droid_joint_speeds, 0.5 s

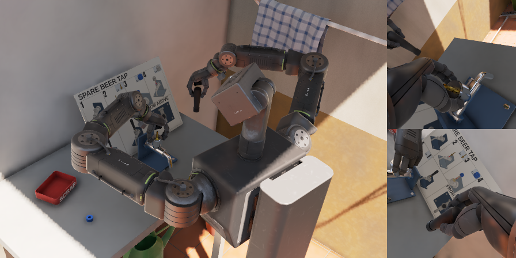R joints -49 121 55 104 108 -49 1, 534 -236 220, 0 0 -100, 79 61 0, 21, tips 14 23 104, 21 56 105, 5 55 105, -8 36 47, -18 35 43. L joints 93 24 -95 85 119 -59 -46, 502 -29 124, 0 0 -100, 16 99 0, 34, tips 12 -15 105, 20 -62 106, 5 -62 106, -8 -34 56, -18 -33 50. Torso joints 693. Base. Camera -521 727 1130, 59 -54 -60, -63 -77 6

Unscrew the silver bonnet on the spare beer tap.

[-0.01, 0.00, -0.01, 0.00, -0.01, 0.01, 0.00, 0.93, -0.003, -0.001, 0.000, 0.000, 0.000, 0.000, 0.000, 0.000, 0.000, 0.000, 0.000, 0.000, 0.000, 0.000, 0.000, 0.43, 0.09, -0.53, 0.55, -0.85, 0.69, 1.99, 0.80, 0.005, -0.036, -0.009, -0.003, 0.019, -0.004, 0.000, 0.019, -0.006, 0.000, 0.000, -0.005, 0.002, 0.000, -0.004, 0.005, 0.000, 0.000, 0.000]
